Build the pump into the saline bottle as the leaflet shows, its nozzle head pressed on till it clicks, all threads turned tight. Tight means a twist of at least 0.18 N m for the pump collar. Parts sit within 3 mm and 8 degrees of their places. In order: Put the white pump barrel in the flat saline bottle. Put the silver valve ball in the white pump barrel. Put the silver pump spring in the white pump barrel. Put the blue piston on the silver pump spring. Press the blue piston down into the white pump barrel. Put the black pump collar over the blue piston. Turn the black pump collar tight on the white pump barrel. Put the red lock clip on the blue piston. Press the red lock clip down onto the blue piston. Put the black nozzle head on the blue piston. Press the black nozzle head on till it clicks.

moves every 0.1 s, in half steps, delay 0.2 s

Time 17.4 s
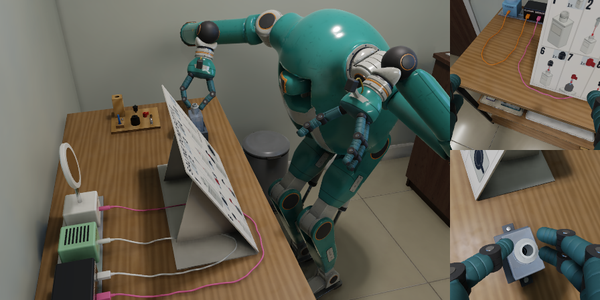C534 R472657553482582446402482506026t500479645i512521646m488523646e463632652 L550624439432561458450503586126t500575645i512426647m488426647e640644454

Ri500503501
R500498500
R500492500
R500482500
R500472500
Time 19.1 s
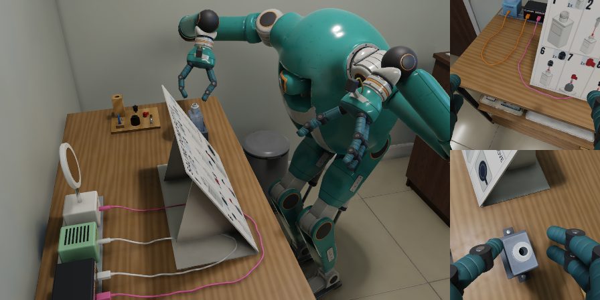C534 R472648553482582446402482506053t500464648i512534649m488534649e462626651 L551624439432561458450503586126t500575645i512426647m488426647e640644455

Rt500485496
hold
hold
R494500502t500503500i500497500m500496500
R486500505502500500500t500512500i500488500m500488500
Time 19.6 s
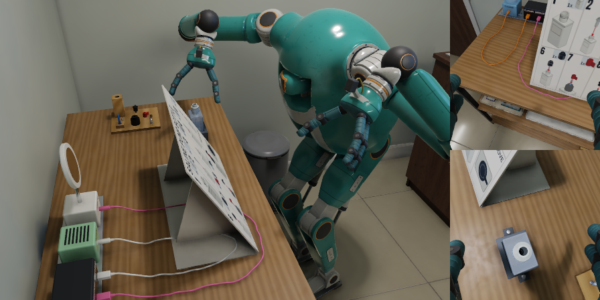C534 R472648553482582446402482506126t500426646i512573647m488573647e462626651 L551624439432561458450503586126t500575645i512426647m488426647e640644455

R482500507504500500500
R482500507506498498500t500510499i500490499m500489499
R474502509506498498500t500507499i500490499m500489499
R465504512508498500500t500506500i500489500m500489500
R459506516510496499500t500505500i500488500m500488500
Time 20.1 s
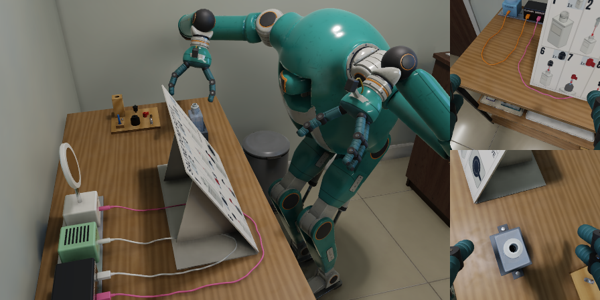C534 R469649554482584448402482506109t500437646i512562647m488562647e462625652 L550624439432561458450503587126t500575645i512426647m488426647e640644455

R457508516510496499500t500506500i500488499m500487497
R455510516510498499500t500507499i500488495m500488493
R453510518510498499500t500508500i500488490m500487488
R451510518512496499500t500509500i500487485m500488487
R451512518512496499500t500509496i500489488m500489490
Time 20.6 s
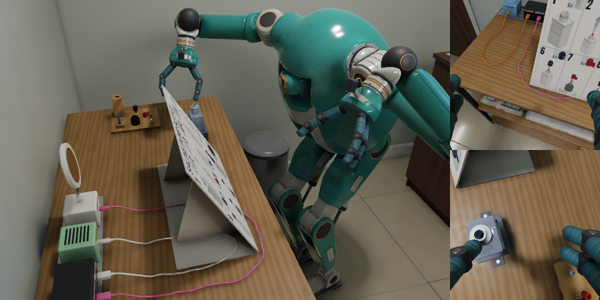C534 R458651558485588456401484501080t500446646i512544645m488542644e463624654 L551624439432561458450503587126t500575645i512426647m488426647e640644455

R451514518510496499500t500509493i500490493m500490495
R453514518510496499500t500509489i500490498m500491498
R453514518512496499500t500512487i500487500m500488500
R453514516512496499500t500511490i500488500m500489500
R453516516512496499500t500509494i500495500m500495500
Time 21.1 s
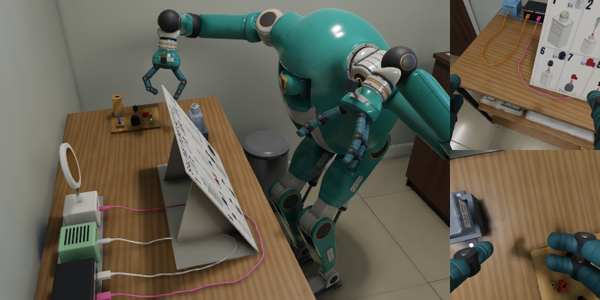C534 R445654563489593464401486495049t500460639i512527631m488526631e463624654 L551624439432561458450503587126t500575645i512426647m488426647e640644455

R453516518512496499500t500506498i500496499m500496499
R451516518510496499500t500505500m500498500
R453518518510496499500t500509500i500498500m500498500
R453516518512496499500t500507500
R453518518512496499500t500506500i500499500
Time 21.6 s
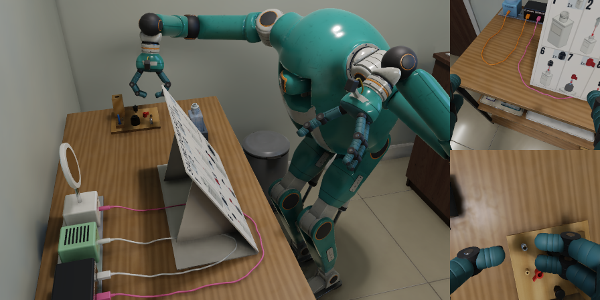C534 R433658568492596474401489490027t500473629i512517631m488517631e461624650 L551624439432561458450503586126t500575645i512426647m488426647e640644455

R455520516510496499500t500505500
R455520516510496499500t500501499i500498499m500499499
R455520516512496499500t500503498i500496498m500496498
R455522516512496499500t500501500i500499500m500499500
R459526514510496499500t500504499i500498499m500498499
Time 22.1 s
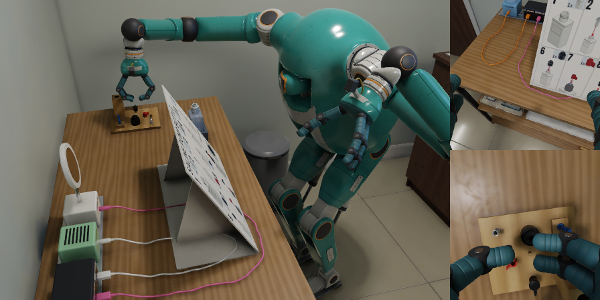C534 R419664573496599484401493484016t500482629i512515631m488515631e460625644 L551624439432561458450503586126t500575645i512426647m488426647e640644455

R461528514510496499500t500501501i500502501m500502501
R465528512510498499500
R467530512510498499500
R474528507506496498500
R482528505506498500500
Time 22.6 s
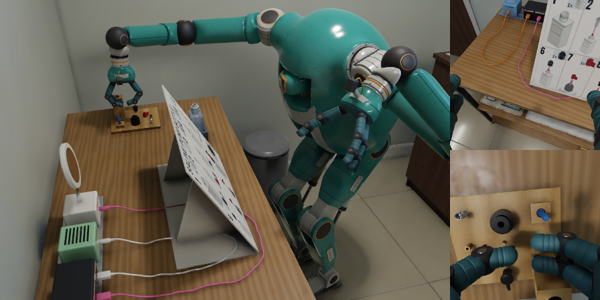C534 R409670577498600493402497480012t500485629i512513630m488513630e458625636 L551624439432561458450503586126t500575645i512426647m488426647e640644455

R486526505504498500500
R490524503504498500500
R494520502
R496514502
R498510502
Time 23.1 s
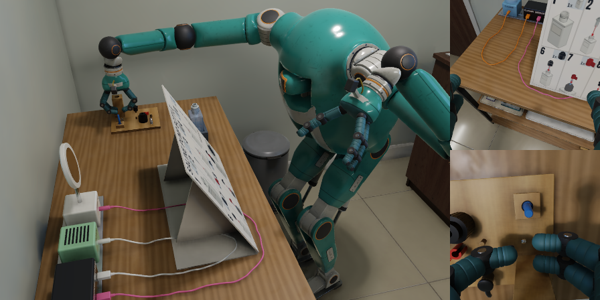C534 R403678579500600499402499478013t500484629i512515630m488515630e457627630 L550624439432561458450503587126t500575645i512426647m488426647e640644455

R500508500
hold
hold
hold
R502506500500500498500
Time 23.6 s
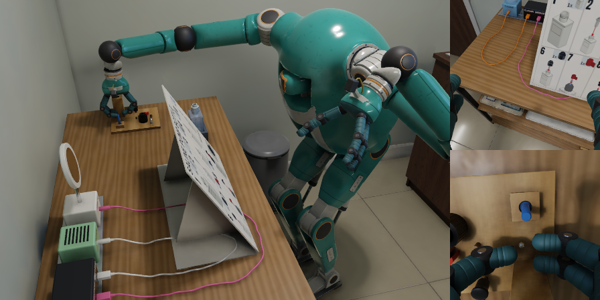C534 R402681579499600500402499478013t500484629i512515630m488515630e457628630 L551624439432561458450503587126t500575645i512426647m488426647e640644455

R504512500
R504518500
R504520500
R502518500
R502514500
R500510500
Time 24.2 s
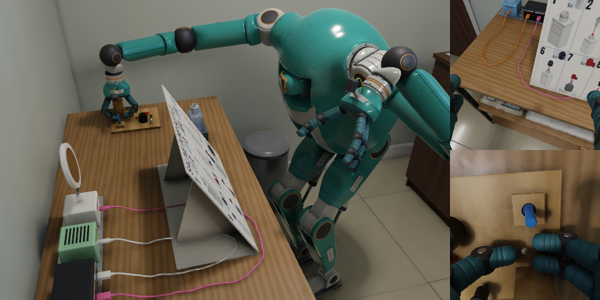C534 R403684579500600500402500478013t500484629i512515630m488515630e458630630 L550624439432561458450503587126t500575645i512426647m488426647e640644455

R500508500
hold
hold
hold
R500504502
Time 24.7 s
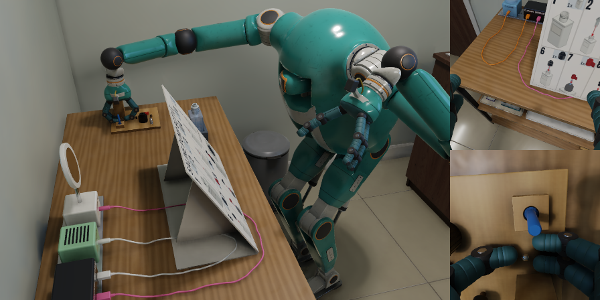C534 R403687579500600500402500478013t500484629i512515630m488515630e458631630 L551624439432561458450503587126t500575645i512426647m488426647e640644455

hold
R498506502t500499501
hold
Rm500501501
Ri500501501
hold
